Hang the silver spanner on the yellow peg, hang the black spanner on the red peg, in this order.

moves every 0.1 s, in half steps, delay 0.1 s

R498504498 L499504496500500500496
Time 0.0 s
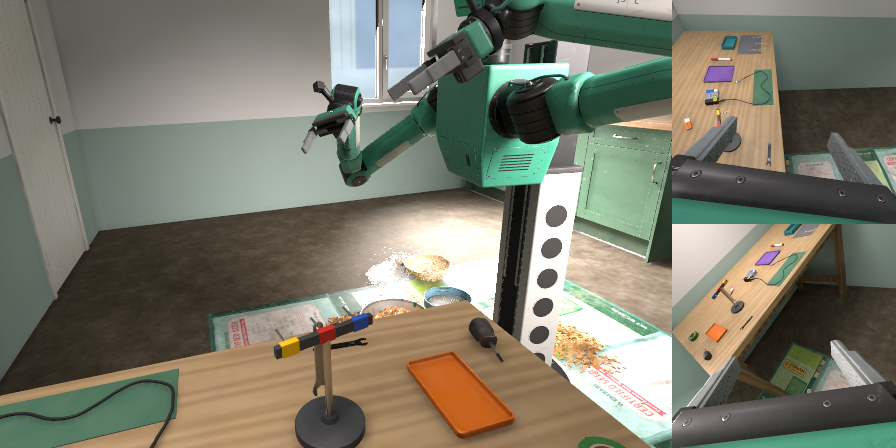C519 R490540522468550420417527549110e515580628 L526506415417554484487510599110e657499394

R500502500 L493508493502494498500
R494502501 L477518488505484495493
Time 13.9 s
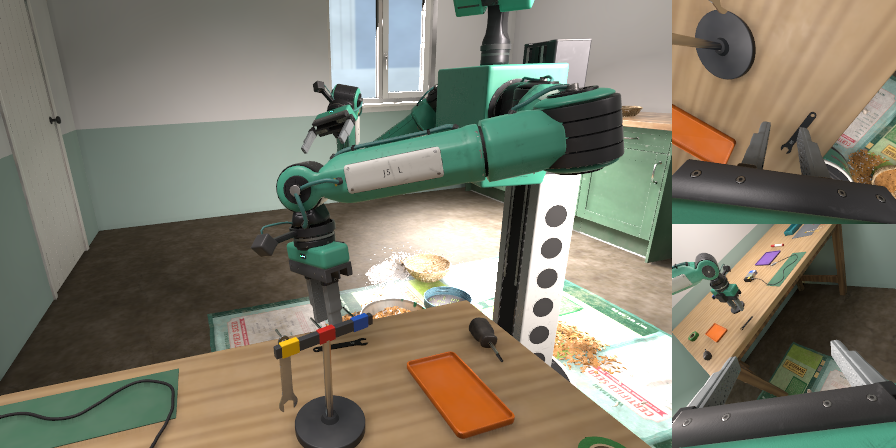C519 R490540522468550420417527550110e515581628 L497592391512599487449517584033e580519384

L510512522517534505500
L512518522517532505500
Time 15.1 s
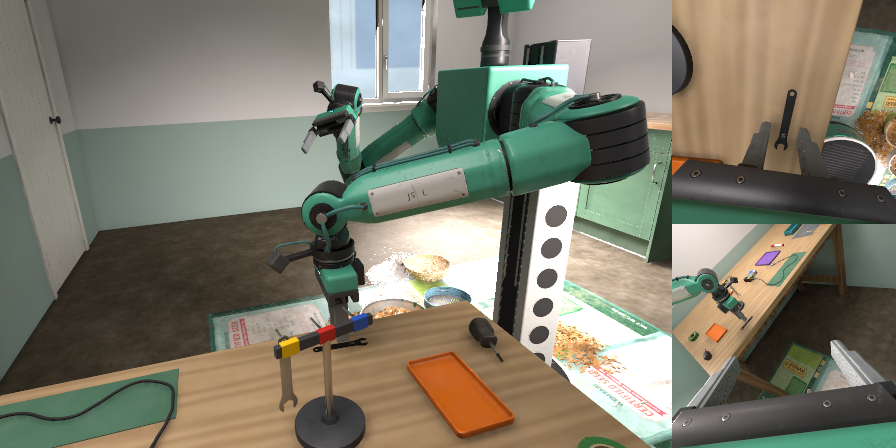C519 R490540522468550420417527550110e515581628 L501603398505600501476500597024e585523382

L498528500
L498520498
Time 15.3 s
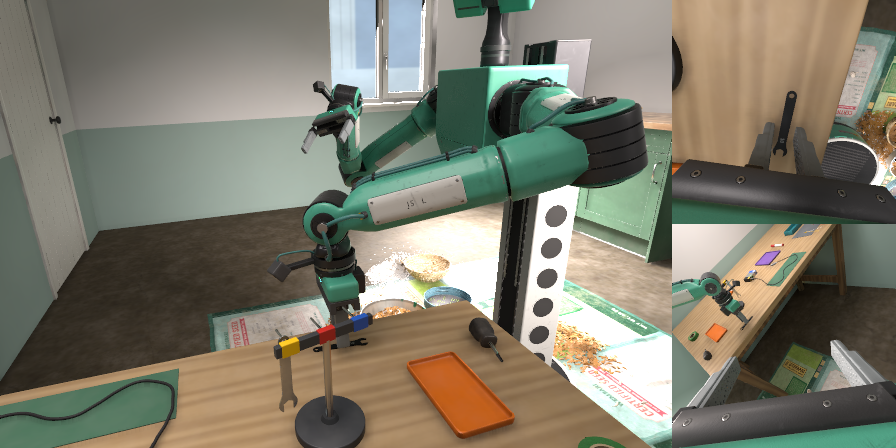C519 R490540522468550420417527550110e515581628 L501606398505600501476500597024e584524383

L498514498
L498510498
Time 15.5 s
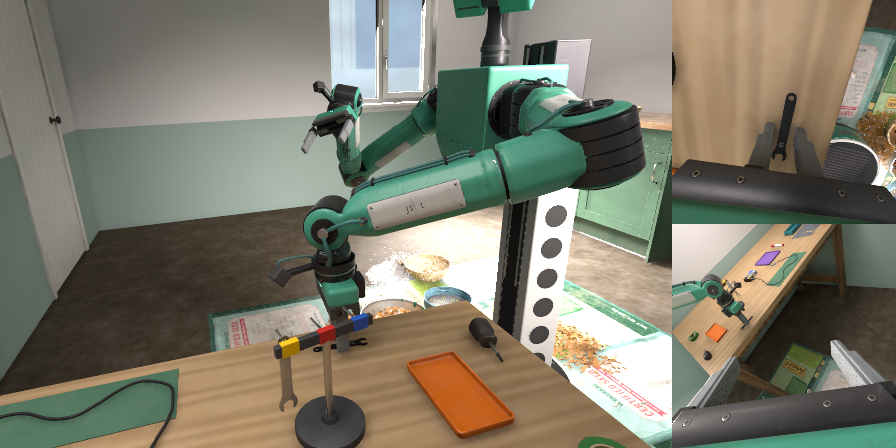C519 R490540522468550420417527550110e515581628 L501607398505600501476500597024e584524383

hold
L500506498502498500476
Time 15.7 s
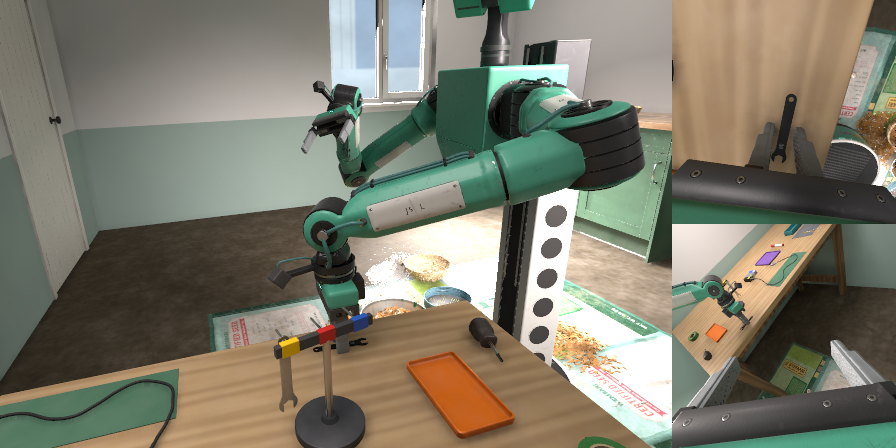C519 R490540522468550420417527550110e515581628 L501607399505600501476500597024e584525383

hold
L500506498500500500500
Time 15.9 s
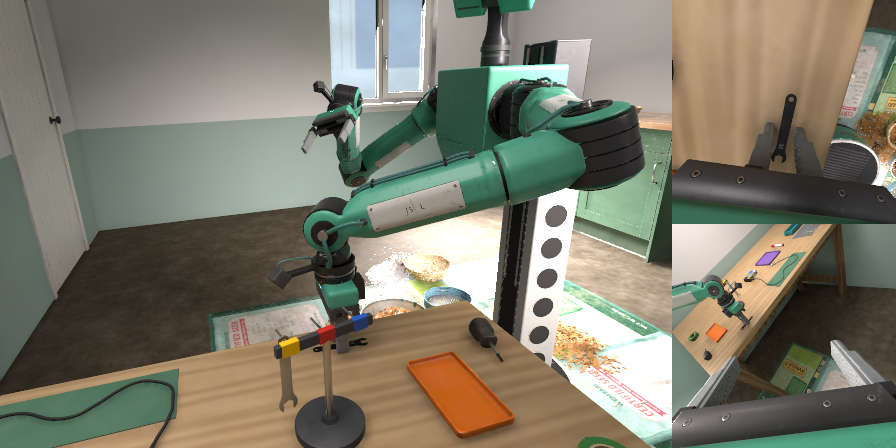C519 R490540522468550420417527550110e515581628 L501607398505600502475500597011e584525383

hold
L498506498
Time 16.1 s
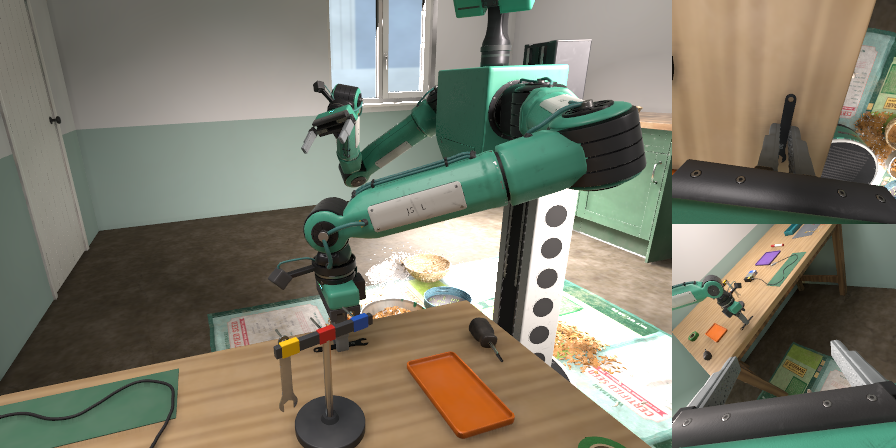C519 R490540522468550420417527550110e515581628 L501607398505600501475500597011e584525383

hold
hold
L498478498
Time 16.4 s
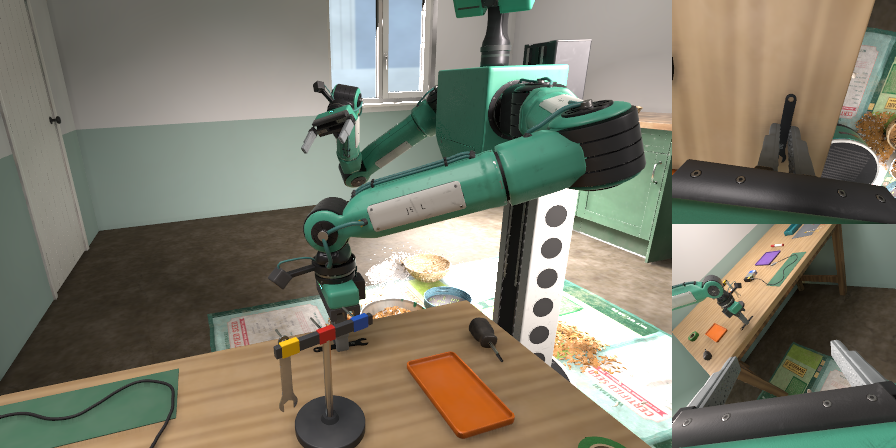C519 R490540522468550420417527550110e515581628 L501607399505600501476500597011e584525383

L496452499500498500500e506476497
L488446500493490497500e493476503
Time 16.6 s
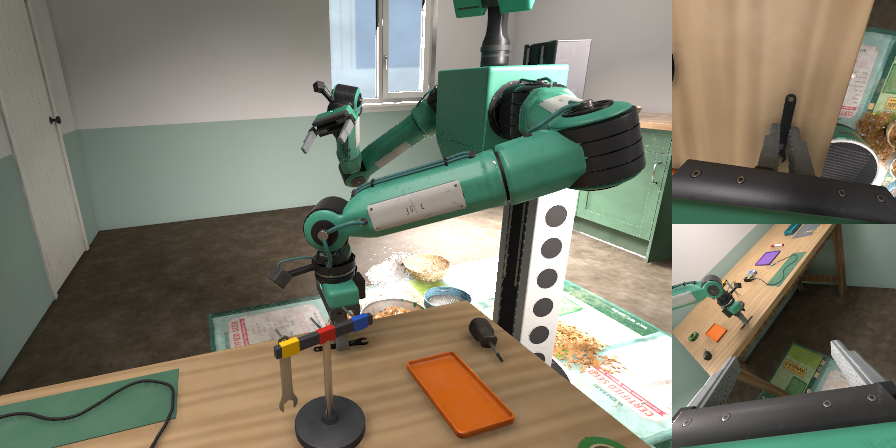C519 R490540522468550420417527550110e515581628 L501604399505600501475500597011e585523382

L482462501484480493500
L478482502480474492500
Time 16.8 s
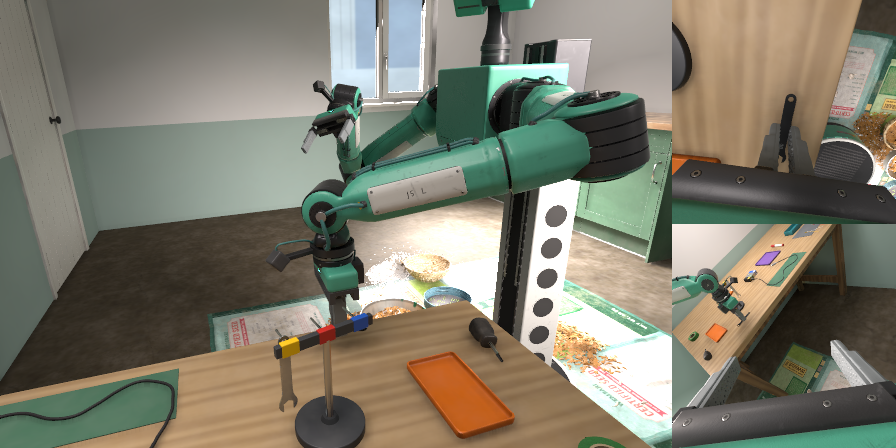C519 R491540522468550420417527550110e515580628 L499598399506600498471504596011e582521383

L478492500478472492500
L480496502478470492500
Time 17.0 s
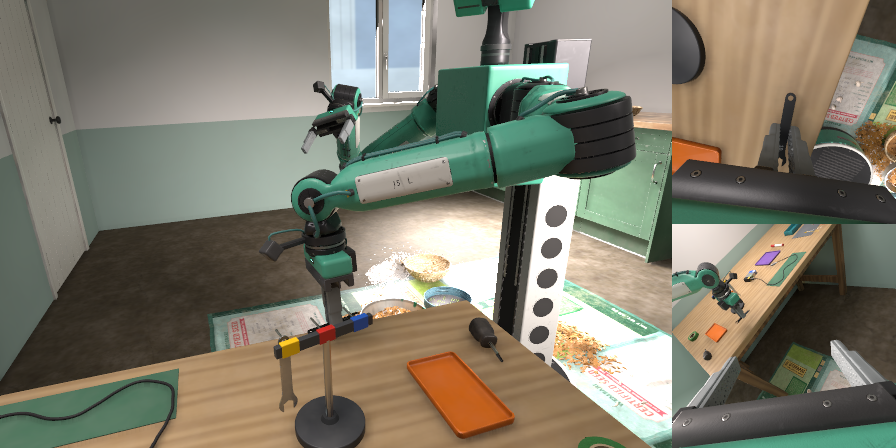C519 R490540522468550420417527550110e515580628 L497596399510599491462512592011e578521384

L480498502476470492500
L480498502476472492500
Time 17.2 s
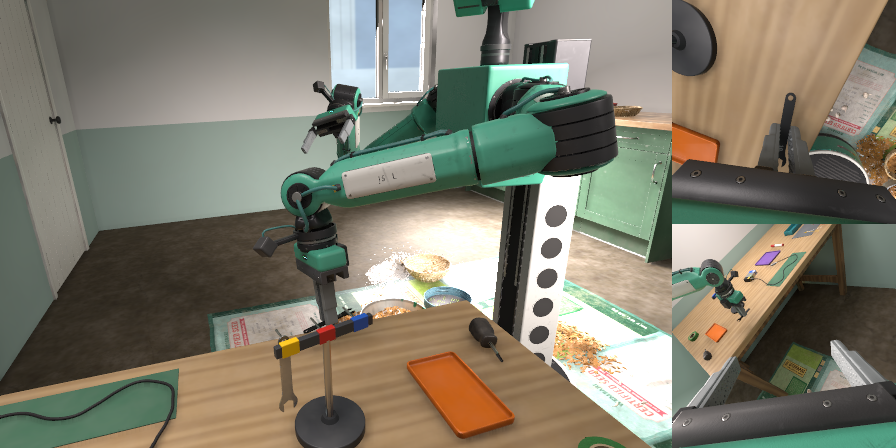C519 R490540522468550420417527550110e515580628 L495595400514598484452521585011e573520386

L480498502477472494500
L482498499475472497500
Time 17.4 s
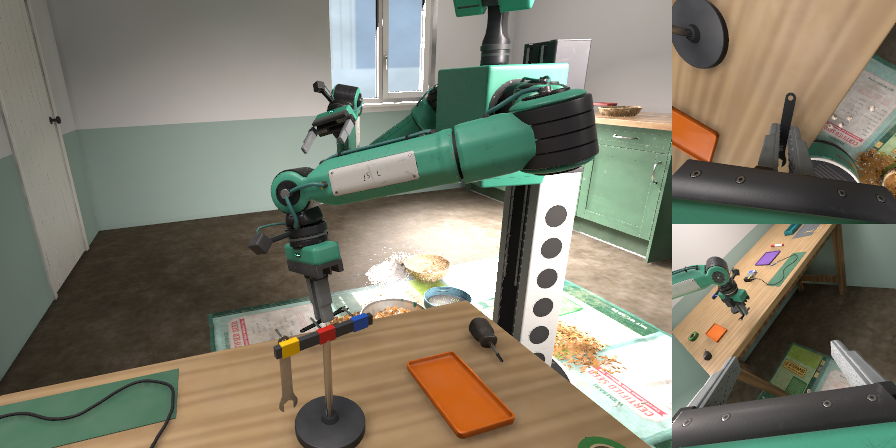C519 R490540522468550420417527550110e515580628 L493595400519596477445529578011e568520388

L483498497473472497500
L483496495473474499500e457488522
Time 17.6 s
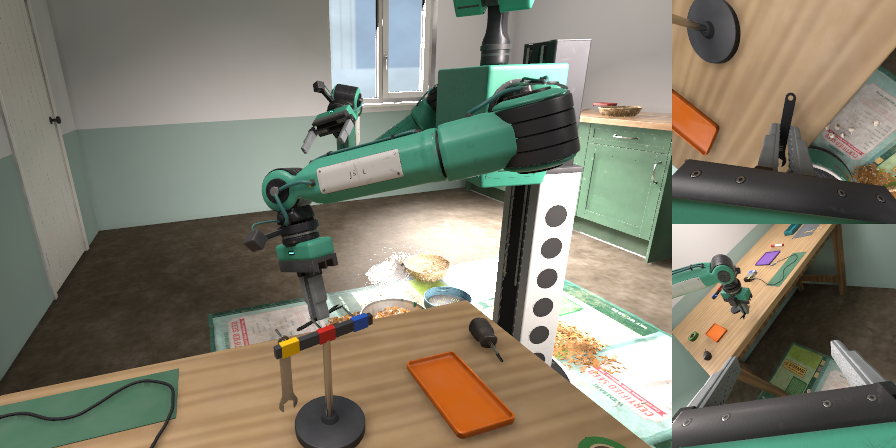C519 R490540522468550420417527550110e515580628 L492594400522593470437537568011e563520391

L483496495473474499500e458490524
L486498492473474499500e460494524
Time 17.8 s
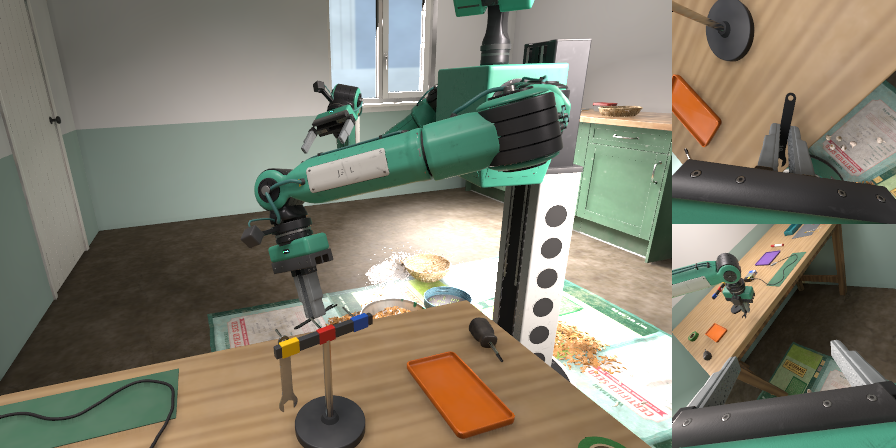C519 R490540522468550420417527550110e515580629 L490593399526589464431543558011e559519393

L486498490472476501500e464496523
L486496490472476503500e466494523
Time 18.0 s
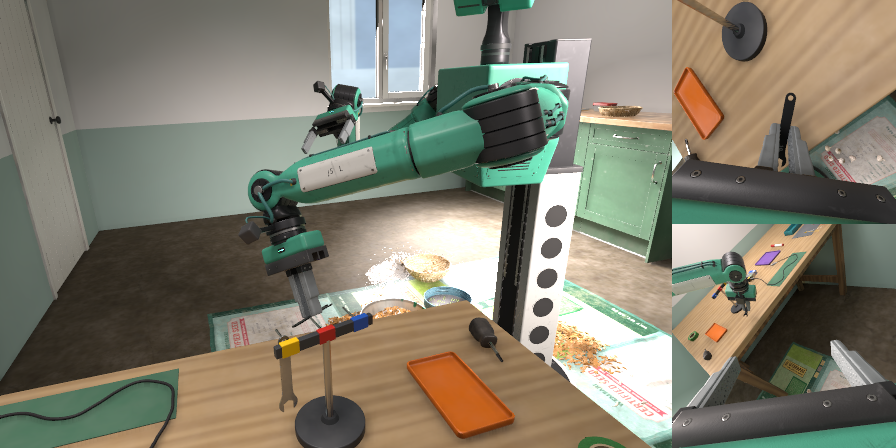C519 R490540522468550420417527550110e515580628 L488592399530585457426549546011e555519395

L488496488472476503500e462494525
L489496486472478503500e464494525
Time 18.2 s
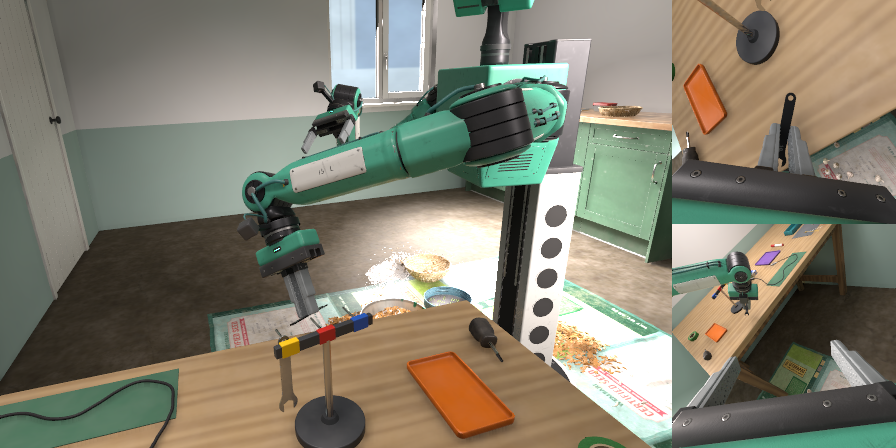C519 R490540522468550420417527550110e515580628 L487592398533581451422552534011e552518398

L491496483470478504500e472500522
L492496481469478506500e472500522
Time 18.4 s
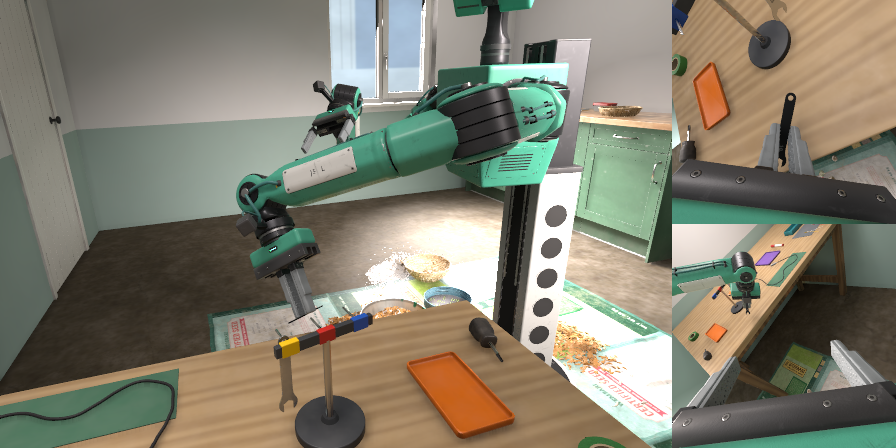C519 R490540522468550420417527550110e515581628 L486591397536576446419554522011e549519400

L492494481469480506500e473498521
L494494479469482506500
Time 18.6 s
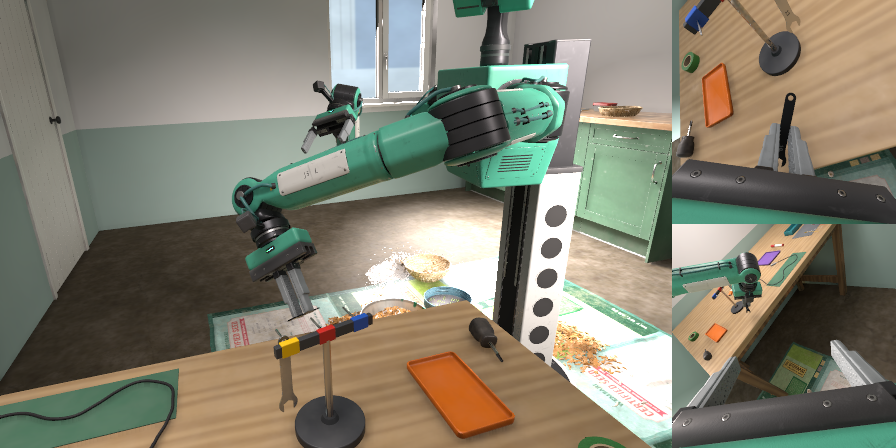C519 R490540522468550420417527550110e515580628 L486590395539570440416554509011e546519402

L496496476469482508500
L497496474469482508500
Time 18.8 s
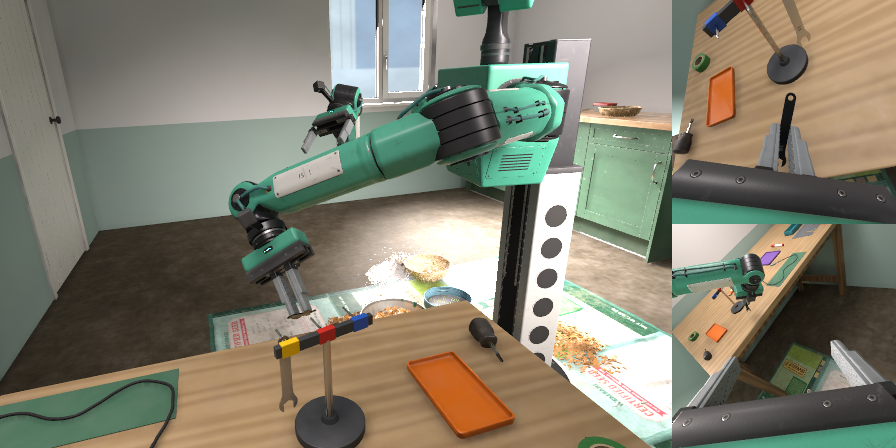C519 R490540522468550420417527550110e515580628 L485589393541564435415552497011e544520404

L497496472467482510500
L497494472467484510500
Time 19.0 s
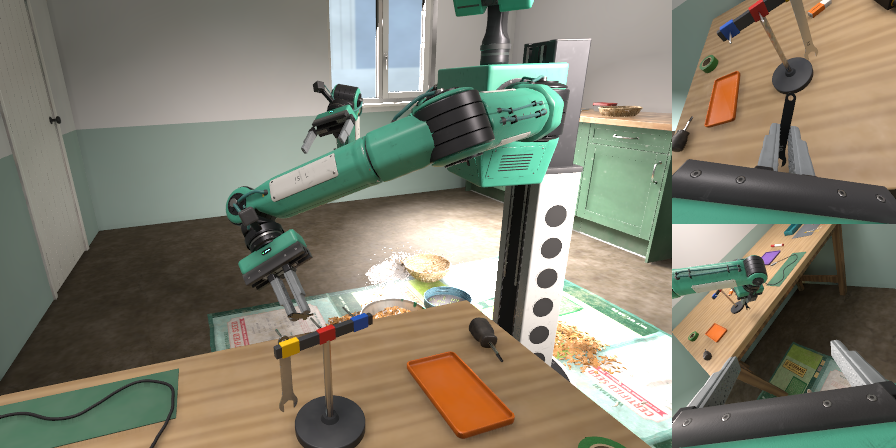C519 R490540522468550420417527550110e515580628 L485588390544557431414548485011e542520405

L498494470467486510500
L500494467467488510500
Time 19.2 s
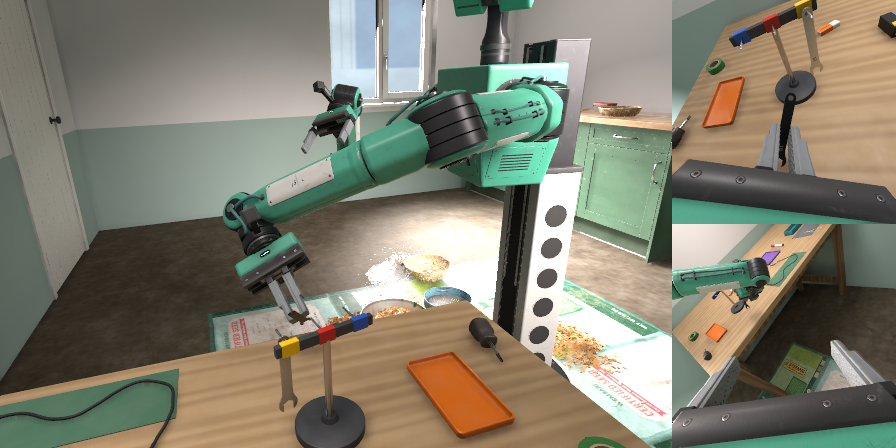C519 R490540522468550420417527550110e515580628 L485586387546550427413542475011e541521406

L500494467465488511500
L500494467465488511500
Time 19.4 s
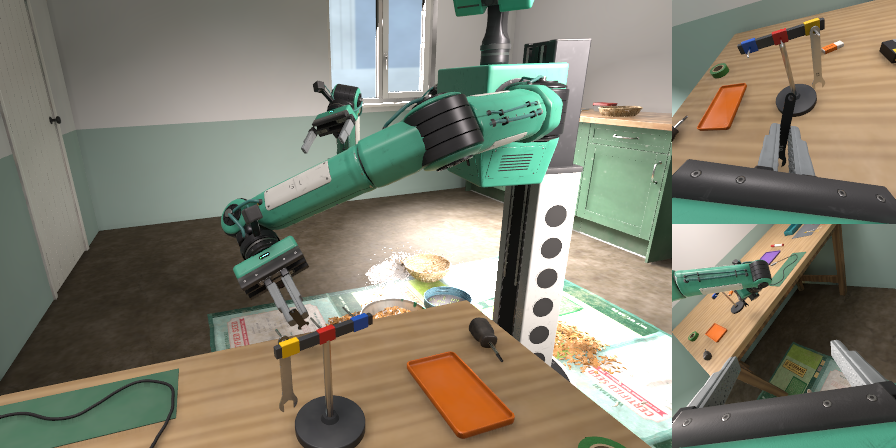C519 R490540522468550420417527550110e515580628 L485585384547543423413535466011e540522408

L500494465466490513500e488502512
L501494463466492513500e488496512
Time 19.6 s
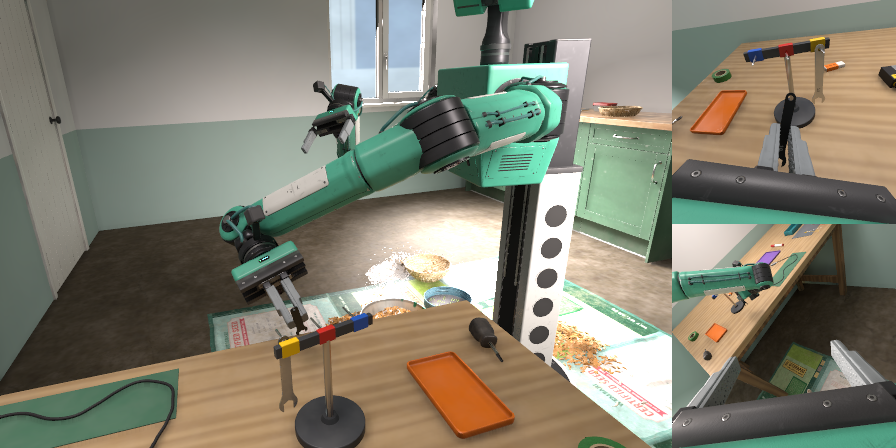C519 R490540522468550420417527550110e515580628 L485584380549535420413527458011e538523409

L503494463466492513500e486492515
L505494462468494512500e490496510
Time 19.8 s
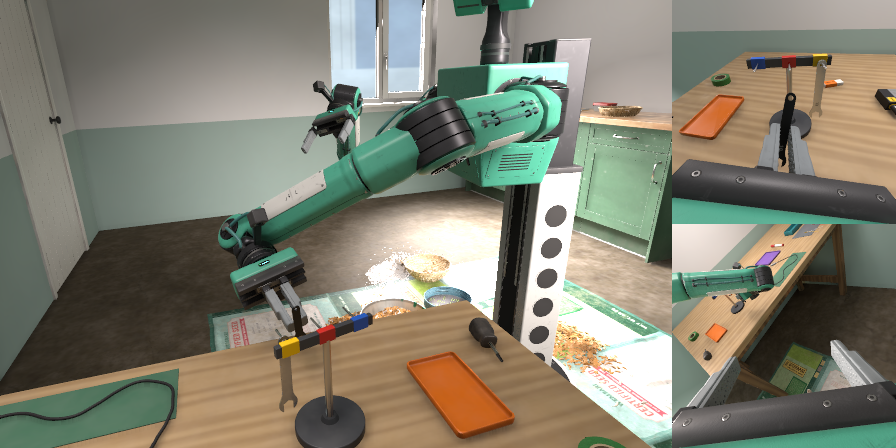C519 R490540522468550420417527550110e515581628 L486583377550527418413517453011e537523410

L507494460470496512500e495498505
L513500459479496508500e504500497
